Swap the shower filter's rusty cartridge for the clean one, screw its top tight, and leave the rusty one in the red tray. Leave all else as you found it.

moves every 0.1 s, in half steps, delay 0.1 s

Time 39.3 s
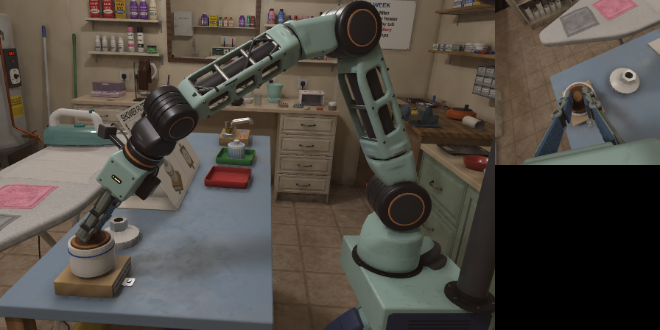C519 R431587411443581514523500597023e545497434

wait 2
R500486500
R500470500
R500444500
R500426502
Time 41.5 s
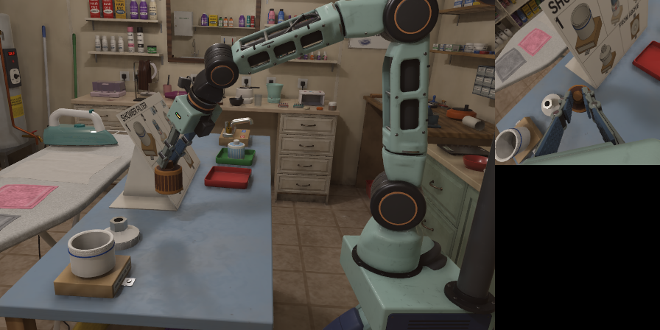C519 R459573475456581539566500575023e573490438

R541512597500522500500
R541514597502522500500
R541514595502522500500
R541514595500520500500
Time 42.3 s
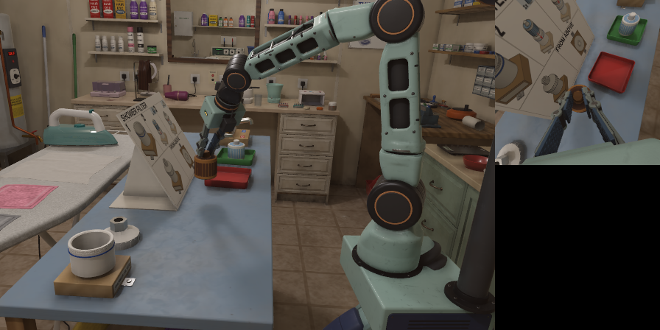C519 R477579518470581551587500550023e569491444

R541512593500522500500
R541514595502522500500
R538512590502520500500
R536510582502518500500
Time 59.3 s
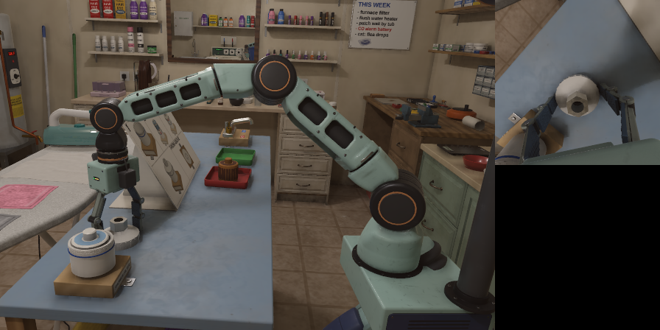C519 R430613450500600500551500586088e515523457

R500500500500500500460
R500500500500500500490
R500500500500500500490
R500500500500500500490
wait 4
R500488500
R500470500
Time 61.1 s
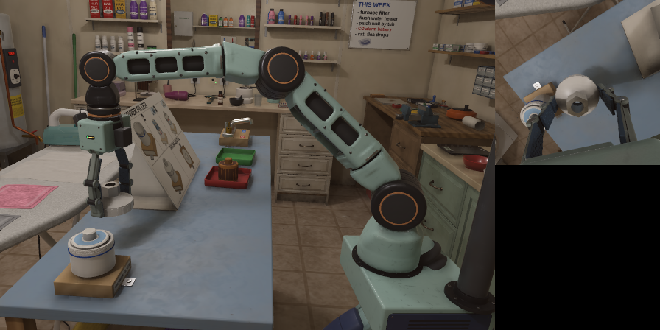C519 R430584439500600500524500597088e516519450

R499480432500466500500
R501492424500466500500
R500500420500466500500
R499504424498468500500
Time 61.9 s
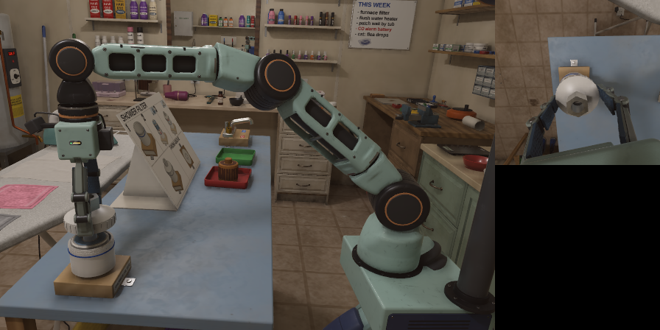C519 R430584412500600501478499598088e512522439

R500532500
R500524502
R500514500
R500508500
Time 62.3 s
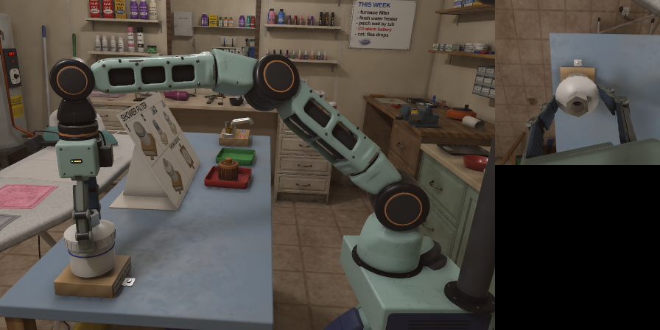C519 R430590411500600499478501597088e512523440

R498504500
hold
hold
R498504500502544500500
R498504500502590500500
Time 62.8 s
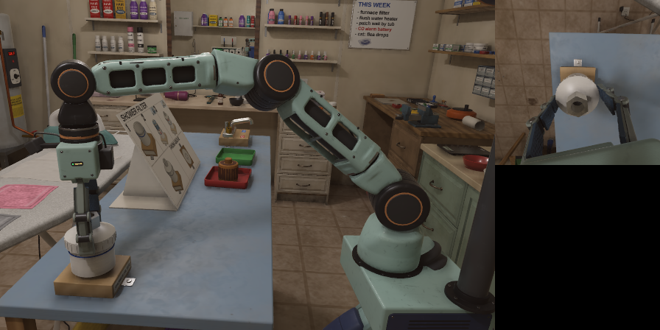C519 R430591411500600500482500598088e512522440

R498504500500604500500
R498504500502606500500
R498504500502606500500
R498504502502606500500
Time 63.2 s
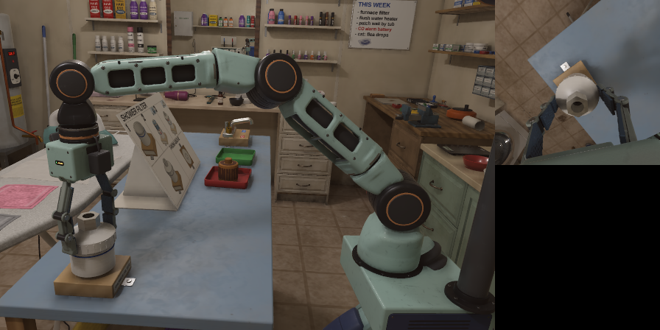C519 R430591411500600499557500582088e514521436

R500504502502604500500
R500504502502604500500
R500504502502606500500
R500504502502606500500
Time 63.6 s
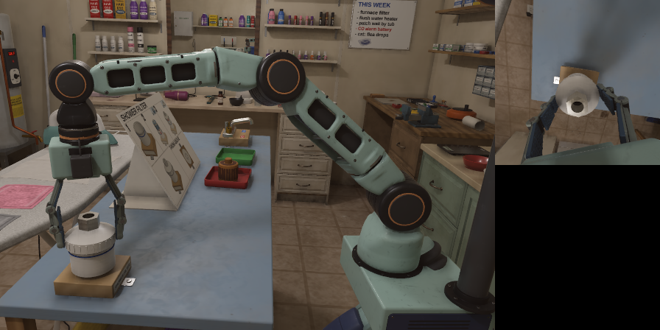C519 R430591411500600499599500517088e515520433

R500504502502606500500
R500504502500606500500
R500504502500606500500
R500504502502606500500
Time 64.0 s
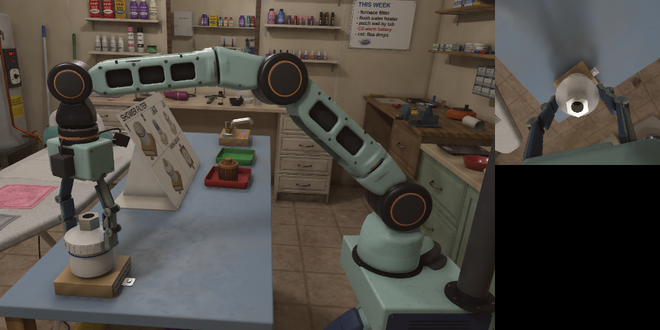C519 R430591411500600499581500441088e515519430

R500504502502606500500
R502504502502604500500
R502504500500606500500
R502504500500606500500
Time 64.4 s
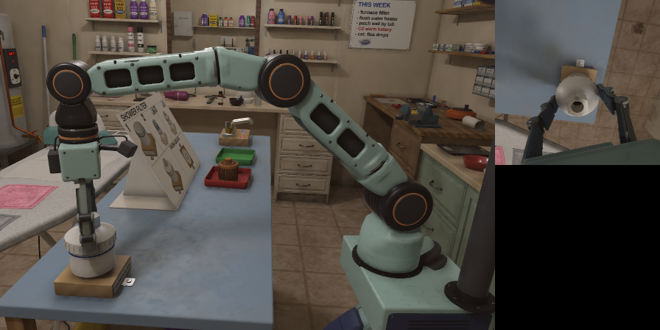C519 R429591411500600500514500401088e516519426

R502504500502606500500
R502504500502606500500
R502504500500604500500
R502504500500604500500
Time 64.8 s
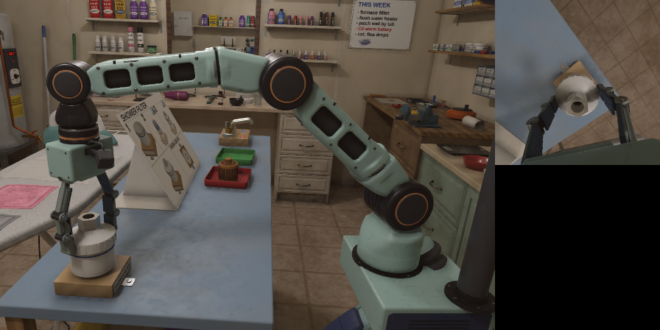C519 R429591411500600500438500422088e517519422

R502504500500604500500
R502504500500606500500
R502504498500606500500
R502504498500606500500
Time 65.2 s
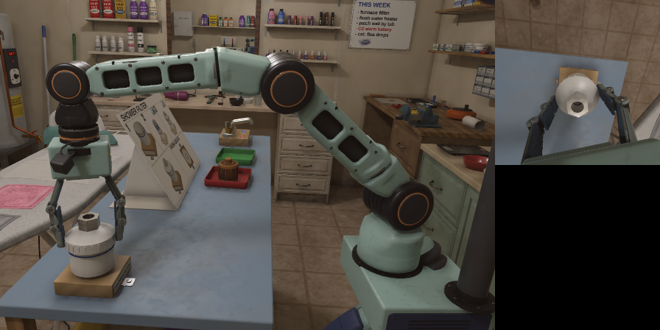C519 R430591411500600500401500490088e517519419

R500504498500604500500
R500504498500604500500
R500504498500604500500
R500504498502604500500
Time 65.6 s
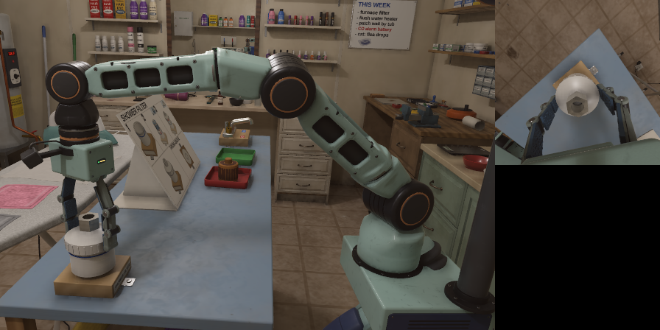C519 R430591411500600500423500564088e517520415

R500504498502606500500
R500504498500598500500
R500504500500560502500
hold
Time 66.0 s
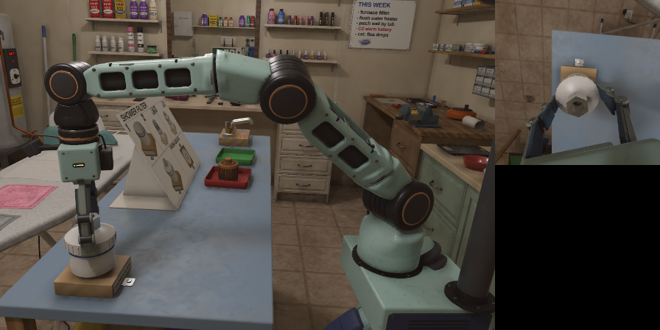C519 R430591411500600500486500599088e518521412

R500504500502504500500
hold
hold
R500504500502500500514
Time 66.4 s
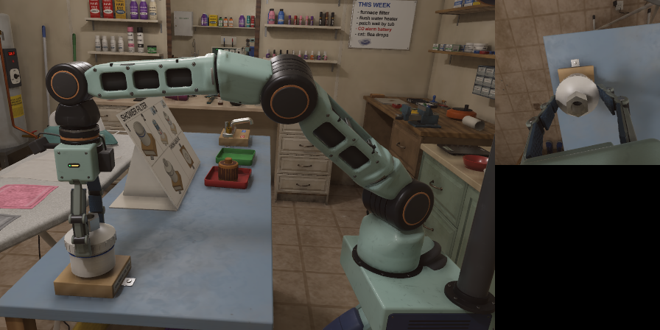C519 R430591411500600500490500599088e518521412

hold
hold
hold
R500500500500492500500
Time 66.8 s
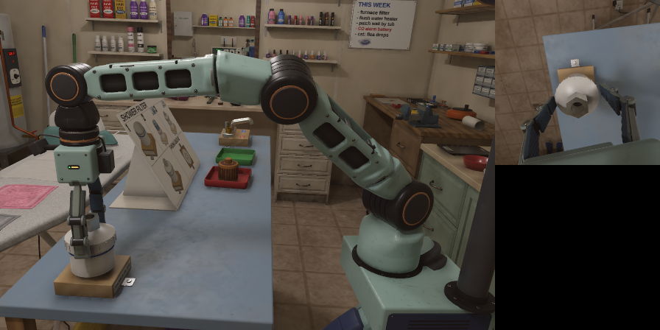C519 R430592411500600500490500599102e518521412

R500500500500454498500
R500500500500416498500
R500500500500400500500
R500498500500396500500
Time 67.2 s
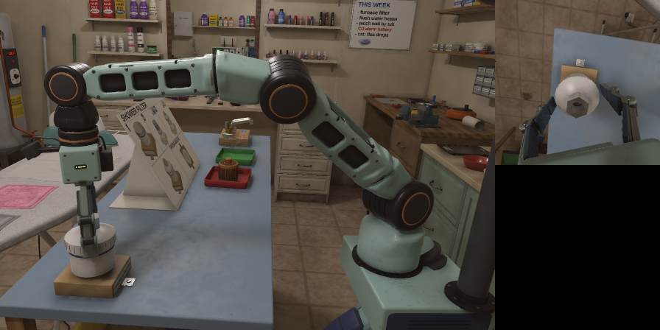C519 R430592411500600500449500586102e517521414

R500498500500396500500
R498500500500396500500
R500500500500396498500
R500500500500394498500
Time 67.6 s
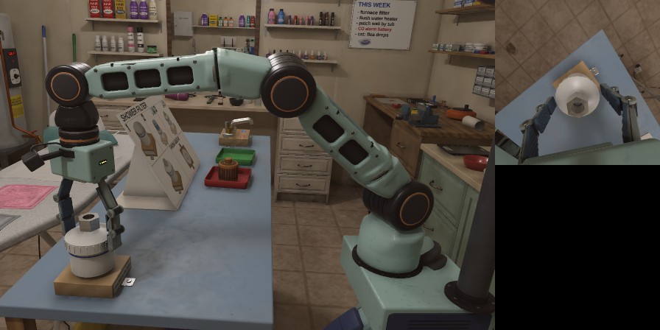C519 R430592411500600500403500524102e517520418

R500500500498394500500
R500500500498396500500
R500500500500396500500
R500500500500398498500
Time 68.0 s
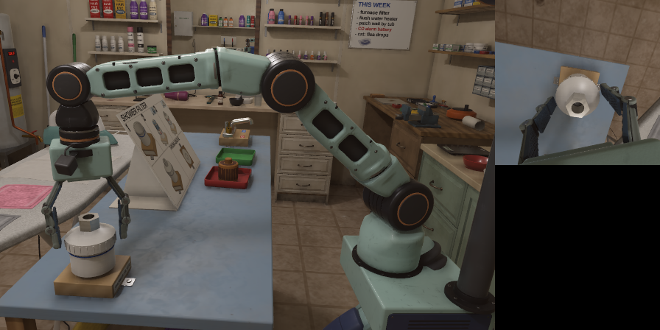C519 R430592411500600500416500446102e517519422

R500500500500396498500
R500500500500396500500
R500500500500394500500
R500500500500396500500
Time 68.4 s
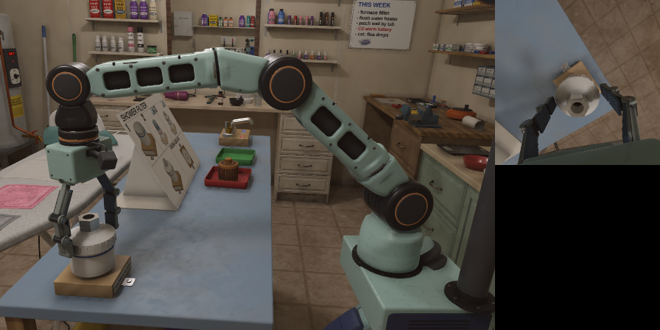C519 R430592411500600500480500402102e516519425

R500500500500396500500
R500500500500398500500
R500500500500398498500
R500500500500396498500
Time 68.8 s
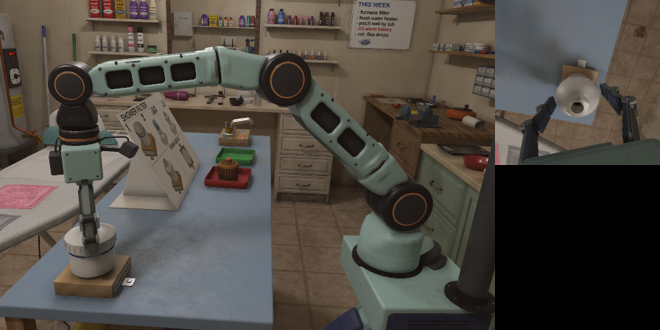C519 R430592411500600500556500417102e516519429

R500500500500394500500
R500500502500394500500
R500500500500396500500
R498500500500398500500
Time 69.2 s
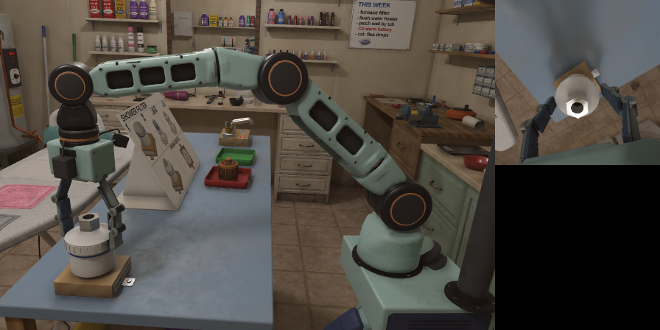C519 R430592411500600500598500483102e515520432

R500498500500396500500
R500500500500396500500
R500500500500396500500
R500500500500396498500
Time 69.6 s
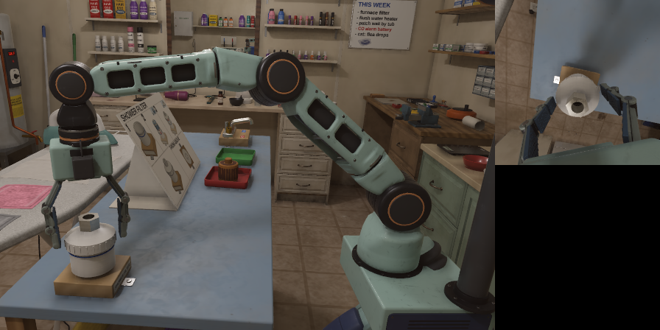C519 R430591411500600500581500559102e514520436

R500500500500396498500
R500500500500394500500
R500500500500396500500
R500500500500402500500
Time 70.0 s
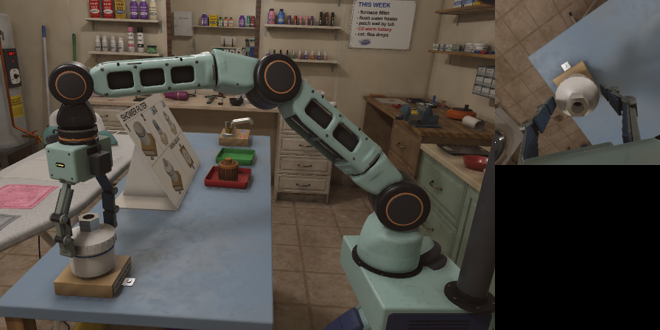C519 R430591411500600500514500599102e513522439

R500502500500442500500
R500500500500480500500
hold
R500500500500502500460
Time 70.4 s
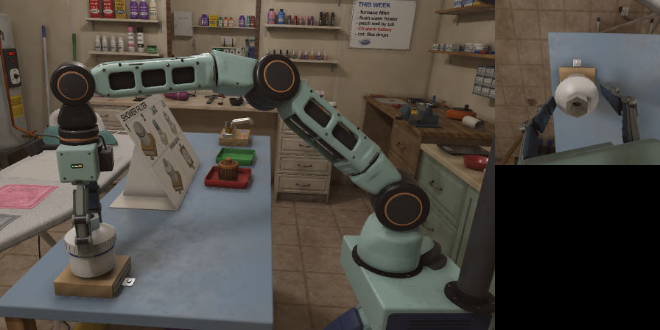C519 R429591411500600500477500597102e512523440

R502500500500502500460
R500500500500500500460
R500500500500500500460
R500500502500500500490
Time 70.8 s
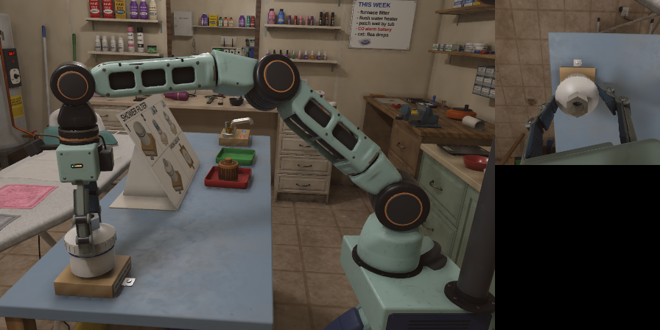C519 R430591411500600500478500597088e512522440

R500500502500500500490
R500500500500508500490
R500500500500546500500
R500500500500584500500
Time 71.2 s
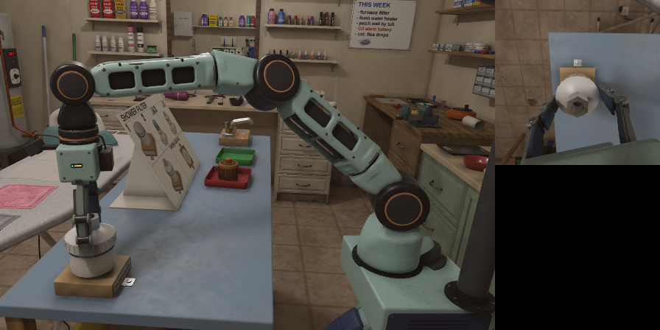C519 R430591411500600500484500599087e513522439

R500500502500600500500
R500500502500604500500
R500502502500604502500
R500502502500604502500
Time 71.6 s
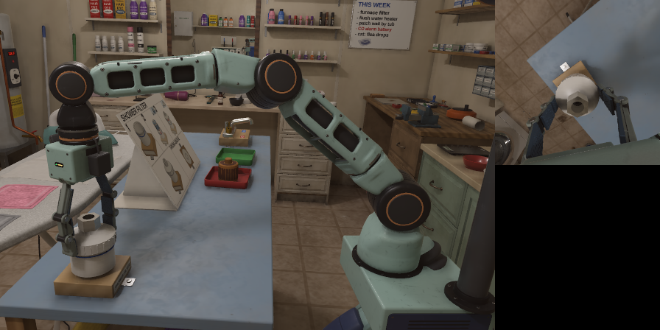C519 R430591411500600500557500582087e514521436

R500502502500606502500
R500502502500606500500
R500502502500604502500
R500502502500604502500
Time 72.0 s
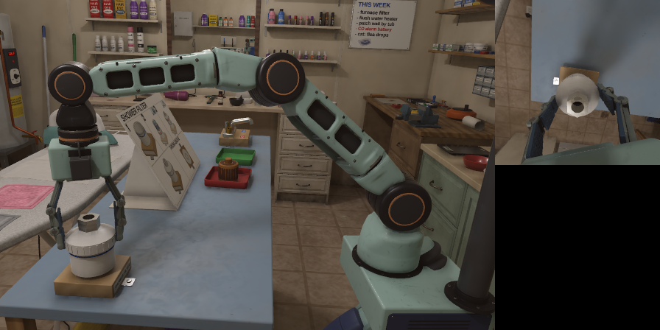C519 R430591411500600500599500516087e514520433

R500502502500606502500
R500502502502604502500
R500502502502604502500
R500502502502604500500
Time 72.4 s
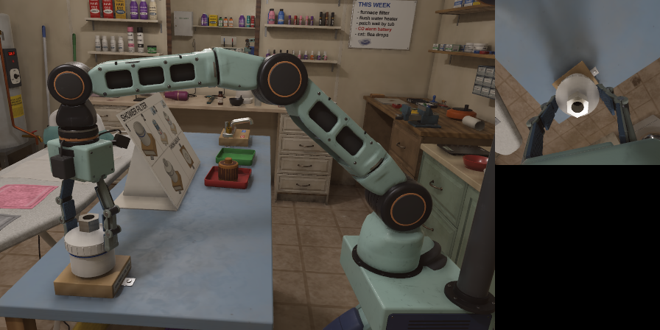C519 R430592411500600499580499440087e515519429

R500502502502604500500
R500502500502606500500
R500502500502604500500
R500502500502604500500
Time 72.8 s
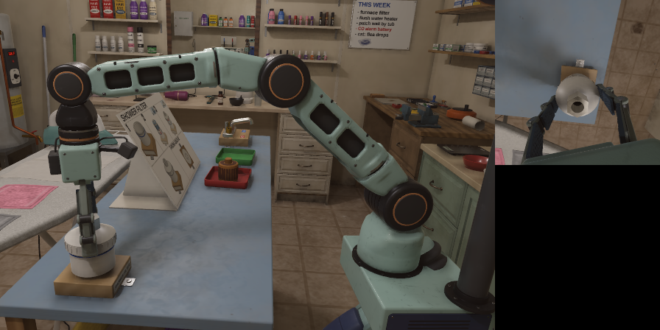C519 R430592411500600499513499401087e516519426

R500502500502604500500
R500502500502606500500
R500502500502604500500
R500502500502604500500
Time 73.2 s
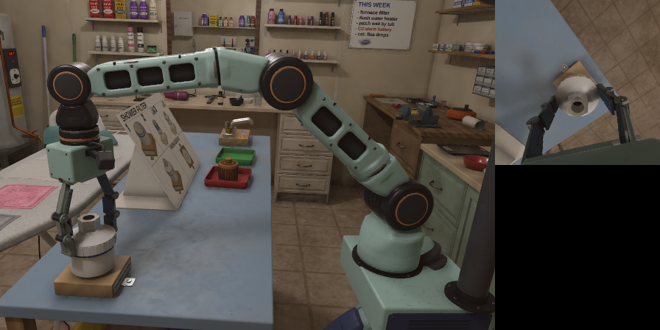C519 R430592411500600499438499421087e517519422

R500502500502606500500
R500502500502606500500
R500502500502602498500
R500502500502604498500
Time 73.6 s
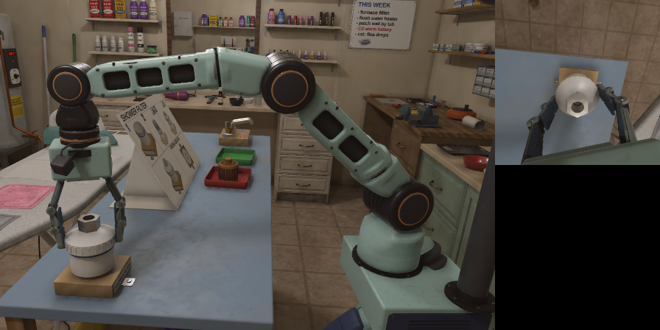C519 R430592411499600500401499490087e517519418

R500502500500604500500
R500502500500606500500
R500502500500604500500
R500502500500604500500
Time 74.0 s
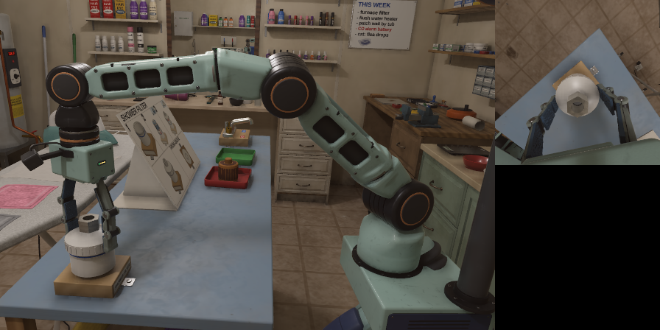C519 R430592411500600500423500564087e518520415

R500502500500604500500
R500502500500598500500
R500502500500562500500
hold
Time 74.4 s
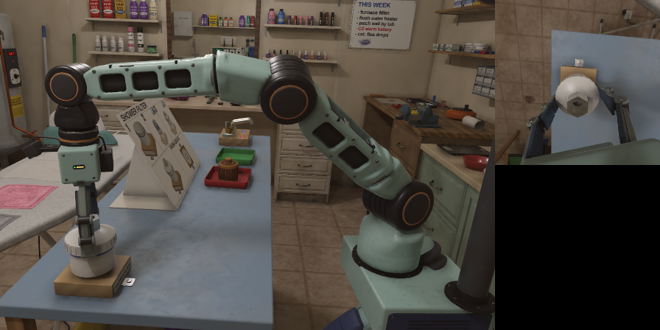C519 R430592411500600500486500599087e517522412

hold
hold
R500502500500500500515
hold
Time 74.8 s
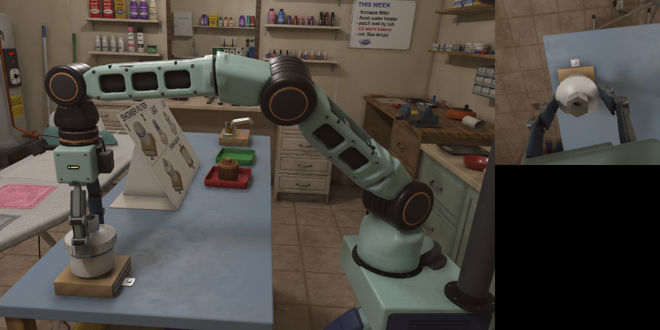C519 R430592411500600500490500599088e517522412

hold
hold
hold
hold
R500500500500476500500
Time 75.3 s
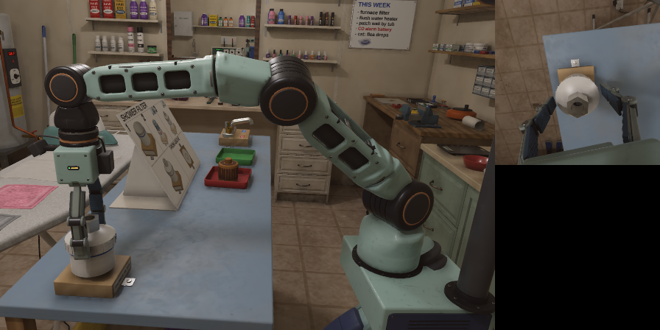C519 R430592411500600500490500599103e517522412

R500500500500434500500
R500500500500404500500
R500498500500396500500
R500498500500396500500
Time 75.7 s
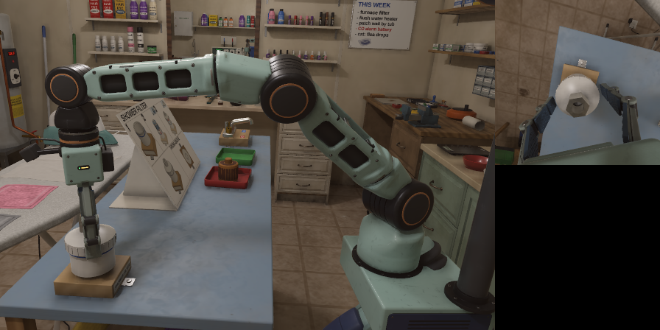C519 R430592411500600500441500580103e518520415

R500500500500396498500
R500502500500394498500
R500502500500396500500
R500500502500396500500
